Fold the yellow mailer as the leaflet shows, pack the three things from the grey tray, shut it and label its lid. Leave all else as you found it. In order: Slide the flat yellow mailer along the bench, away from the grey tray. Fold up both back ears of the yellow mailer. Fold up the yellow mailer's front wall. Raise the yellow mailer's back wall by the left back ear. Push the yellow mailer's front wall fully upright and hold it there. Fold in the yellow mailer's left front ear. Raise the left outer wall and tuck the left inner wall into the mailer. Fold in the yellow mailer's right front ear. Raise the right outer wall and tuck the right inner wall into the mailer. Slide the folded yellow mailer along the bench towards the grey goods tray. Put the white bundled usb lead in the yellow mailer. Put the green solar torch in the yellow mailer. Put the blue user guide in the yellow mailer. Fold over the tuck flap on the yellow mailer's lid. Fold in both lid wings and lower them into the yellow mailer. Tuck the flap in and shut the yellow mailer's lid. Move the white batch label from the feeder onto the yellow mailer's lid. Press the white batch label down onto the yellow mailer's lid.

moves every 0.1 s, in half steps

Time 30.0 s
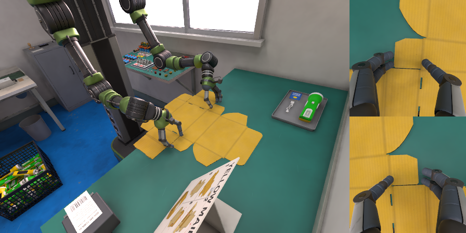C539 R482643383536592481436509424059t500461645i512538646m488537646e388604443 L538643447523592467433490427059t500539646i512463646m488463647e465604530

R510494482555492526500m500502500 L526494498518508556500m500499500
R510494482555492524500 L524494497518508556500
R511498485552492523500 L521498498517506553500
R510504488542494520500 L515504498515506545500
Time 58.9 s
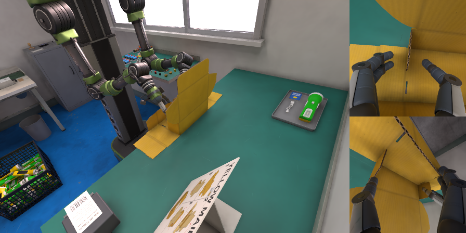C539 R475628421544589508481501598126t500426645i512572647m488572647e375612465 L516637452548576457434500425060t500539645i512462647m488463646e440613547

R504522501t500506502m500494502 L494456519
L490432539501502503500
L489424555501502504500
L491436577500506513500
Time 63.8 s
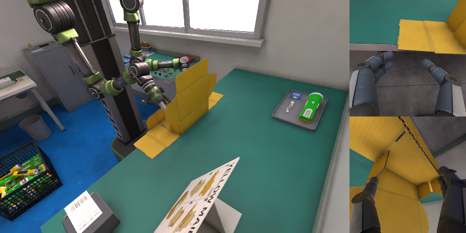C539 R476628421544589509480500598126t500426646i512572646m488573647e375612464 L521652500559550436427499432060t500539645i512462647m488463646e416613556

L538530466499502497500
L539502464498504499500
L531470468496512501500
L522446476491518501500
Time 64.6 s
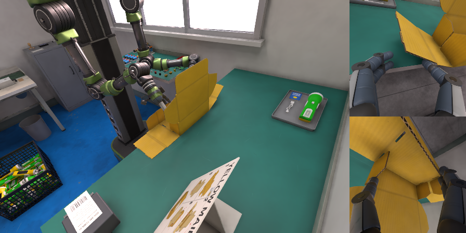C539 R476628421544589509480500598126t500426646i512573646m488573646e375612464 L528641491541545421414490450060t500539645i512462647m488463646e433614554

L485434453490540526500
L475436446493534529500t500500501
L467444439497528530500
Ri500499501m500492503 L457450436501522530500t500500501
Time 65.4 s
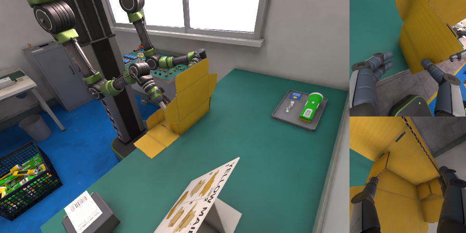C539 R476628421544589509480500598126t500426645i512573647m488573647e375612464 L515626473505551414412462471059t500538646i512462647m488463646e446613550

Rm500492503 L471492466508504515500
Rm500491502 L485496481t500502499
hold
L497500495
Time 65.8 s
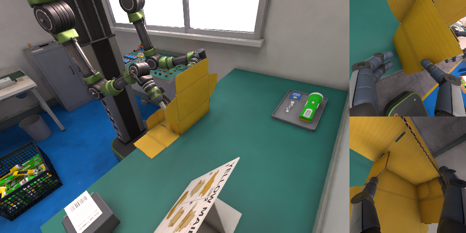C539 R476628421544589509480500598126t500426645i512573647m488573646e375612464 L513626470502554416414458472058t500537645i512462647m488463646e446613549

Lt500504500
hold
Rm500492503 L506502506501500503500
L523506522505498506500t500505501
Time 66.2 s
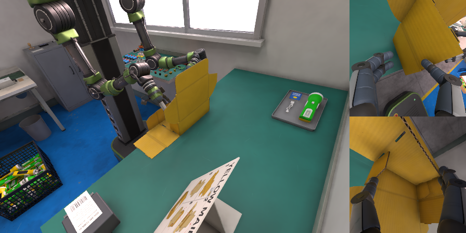C539 R476628421544589509480500598126t500426645i512573647m488573646e375612464 L513626471501554416414458472059t500539645i512462647m488463646e446613549

L544514539509498511500
L564522556512496514500
Rm500491503 L579530563515496517500
L588540561517494520500
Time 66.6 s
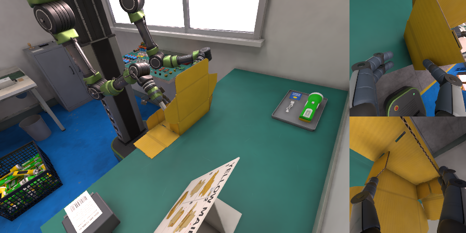C539 R476628421544589509480500598126t500426645i512573647m488573646e375612464 L523629479498559419418453467062t500541646i512462647m488463646e453611549

L594544540516494522500
Rm500491504 L598544510514494521500t500499500
L596534476513496519500t500498499
L589518444510496516500
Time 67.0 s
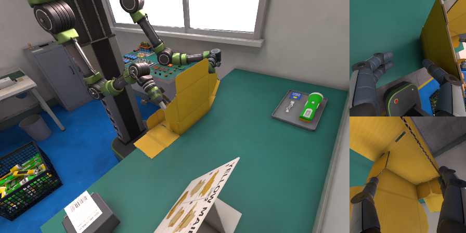C539 R476628421544589509480500598126t500426645i512572647m488572647e375612464 L538636481493564423425446462061t500540645i512462647m488463646e469606547

L568500425506498514500t500498500
L535482417502498513500
L495468415500502513500
L460460414499502510500
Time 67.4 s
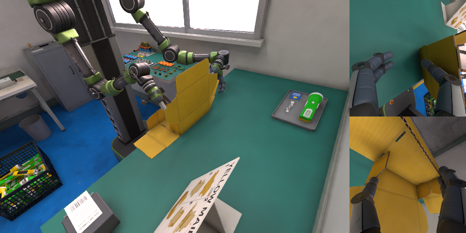C539 R476628421544589509480500598126t500426645i512572647m488572647e375612464 L544634470488564424429441461060t500539646i512462647m488463646e480599541

Rm500492503 L437458415498504508500
Rm500492502 L424464415496502505500
L423470419496502501500
L429474425494500494500
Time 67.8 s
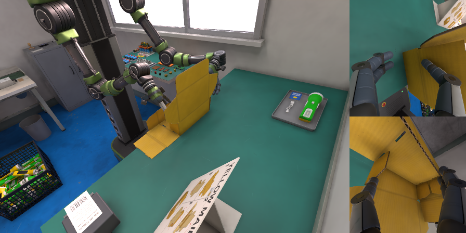C539 R476628421544589509480500598126t500426645i512572647m488572647e375612464 L533628456485563424430439463059t500538646i512462647m488463646e474602537

Rm500492502 L436482432496498486500
Rt500504502 L438490437503494478500t500501500
L442504444511490472500t500504500
Rt500504502 L447518454519484466500t500506500
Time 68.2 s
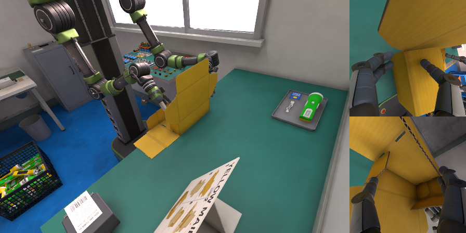C539 R476628421544589509480500598126t500426645i512572647m488572647e375612464 L524626446495566425425448459058t500537645i512462647m488463646e466606536

L458530466524482464500t500506500
Rm500493502 L469538478524480464500
L479544487521480467500
L485548493518482468500
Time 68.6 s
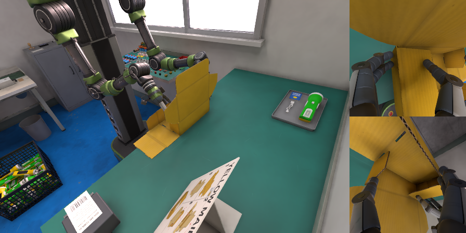C539 R476628421544589509480500598126t500426646i512572647m488572646e375612464 L519633443516574434422468446062t500542645i512462647m488463646e456609538

L490548497513484473500t500500501
L492544498512488476500t500499501
L496534499507492483500
Lt500497500
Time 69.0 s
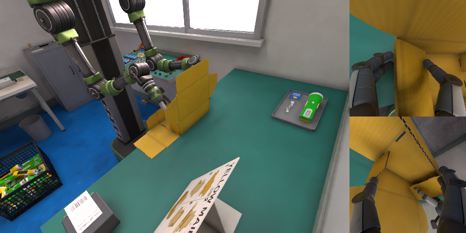C539 R476628421544589509480500598126t500426646i512572647m488572646e375612464 L518639443529574440423481439062t500542646i512462647m488463646e449611540

hold
Rm500493503 Lt500497500
hold
Lt500497500
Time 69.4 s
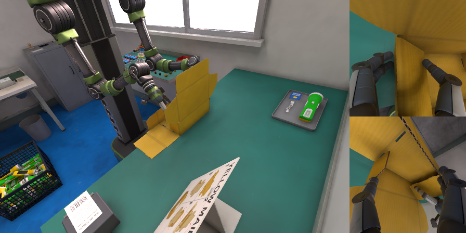C539 R476628421544589509480500598126t500426646i512572647m488572647e375612464 L518640443530574440423482439061t500540646i512462647m488463646e449611540

hold
Rm500494502 L500504500503498497500t500499500i500504500m500504500
L497512503509490490500t500500499i500505500m500505500
Rt500504501 L496522505518480483500t500501500i500505500
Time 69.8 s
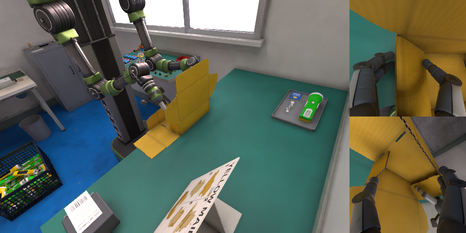C539 R476628421544589509480500598126t500426646i512572647m488572647e375612464 L518640443533575443424486437058t500540645i512465647m488466646e448611541

L494526506524474478500i500505500m500505500
L496524507524472478500i500505500m500505500
L498516508519476481500i500505500m500505500
L501510509512484487500i500505500m500505500
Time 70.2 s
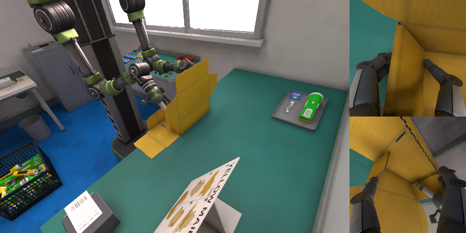C539 R476628421544589509480500598126t500427645i512572647m488572647e375612464 L518644445549577458433502426054t500542646i512470647m488471646e444612542

L505504506i500505500m500501500
L506500506500500500500i500505500m500499500
L507500504494506505500t500500499i500505500
L509498505491510508500i500505500
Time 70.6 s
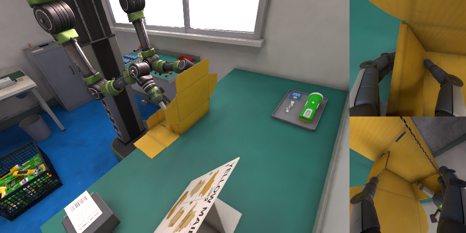C539 R476628421544589509480500598126t500427645i512572647m488572647e375612464 L519644446549577458433502426053t500543645i512476647m488471646e443613543

L511498506491512510500t500499500i500505500
Rt500503502 L511498506491512510500t500499500i500505500
L509498505491512510500i500505500
L509498505491510508500t500499500i500505500
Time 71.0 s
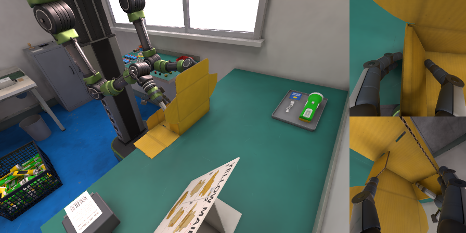C539 R476628421544589509480500598126t500426646i512572647m488572647e375612464 L520644446542577451428494430051t500545645i512482647m488471646e445612542

L507500504492508506500i500505500
L505500504494506505500t500499500i500505500
L503502503499500502500t500499500i500505500
L501500503503496497500i500501500
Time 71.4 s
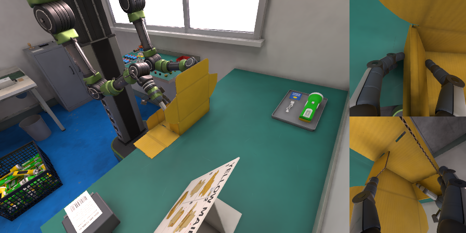C539 R476628421544589509480500598126t500426646i512572647m488572647e375612464 L521644447539576448427491432050t500546645i512486647m488471646e446612542

L498502499509490492500t500488499i500506497m500507498
L496502499512488489500t500477497i500512494m500515496
L496504499515488486500t500471494i500518491m500520494
L498504499515492486500t500479496i500518492m500514496
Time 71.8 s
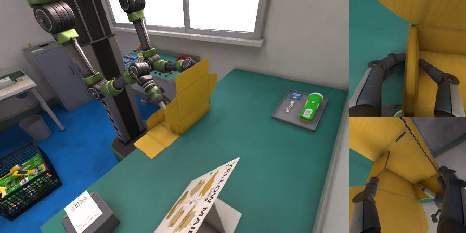C539 R476628421544589509480500598126t500426646i512572647m488572647e375612464 L521644447546577455431499428024t500529643i512489645m488486642e444612543

L498504499512496489500t500483496i500526490m500515497
Rt500503501 Lt500483496i500528488
Lt500482495i500529487m500510497
Rm500495502 Li500529486m500510497
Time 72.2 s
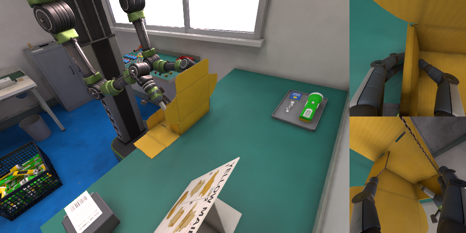C539 R476628421544589509480500598126t500426646i512572647m488572647e375612464 L521644448550576459432504427021t500529643i512491647m488491643e444612542

Rm500495501 Lt500481495i500528486
hold
hold
hold
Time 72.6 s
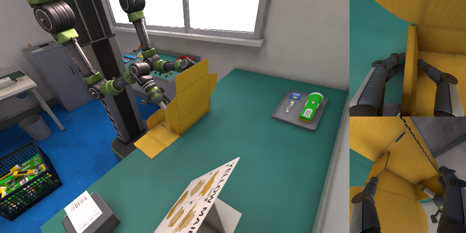C539 R476628421544589509480500598126t500426646i512572647m488572646e375612464 L521644448550576459432505427017t500526643i512493647m488492643e444612543

hold
hold
Rt500504501m500495502 Lt500485495i500527485m500509495
hold
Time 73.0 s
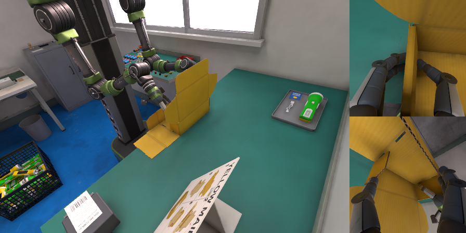C539 R476628421544589509480500598126t500426645i512572647m488573646e375612464 L522644448550576459432505426016t500526643i512493647m488492643e444612542

Lt500489497i500521490m500507497
L492504491497502501500t500496499i500507497m500502499
Rm500494503 L487502488497502503500t500501500i500499500m500499500
L484500484494500505500t500502500i500498500m500498500
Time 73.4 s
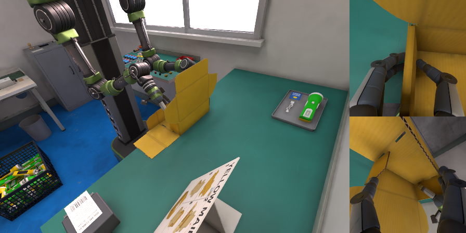C539 R476628421544589509480500598126t500427645i512572647m488573646e375612464 L521644447549576458432503427019t500526643i512489648m488489643e444612543

L483500482t500504500i500498499m500498500
Ri500500499 L484502484497498501500t500505501i500499499m500499500
Rt500503502 L486506485501496498500t500508501i500489498m500489501
L487508488503496497500t500506502i500484497m500487501
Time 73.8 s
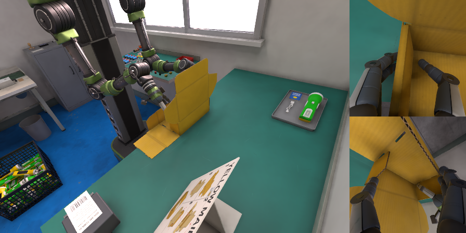C539 R476628421544589509480500598126t500427645i512572646m488573647e375612464 L519644446550576458434503425037t500532644i512478648m488478645e443613543

Rm500494502 L489510488506494495500t500502501i500485496m500487501
Lt500499501i500489497m500490501
Ri500500501 Li500504500m500501500
Lt500493499i500514500m500512498
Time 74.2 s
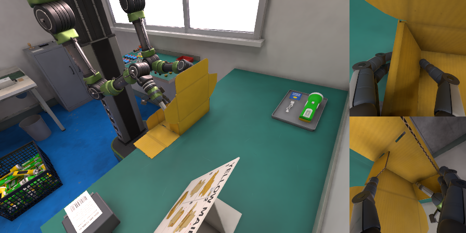C539 R476628421544589509480500598126t500426646i512573646m488573647e375612464 L518644445551576460435505425047t500533645i512469645m488469646e443612542

Lt500485496i500521498m500520496
Lt500479494i500521496m500520495
Lt500488497i500513497m500510498
Rt500503501 Lt500502501i500507499m500505499
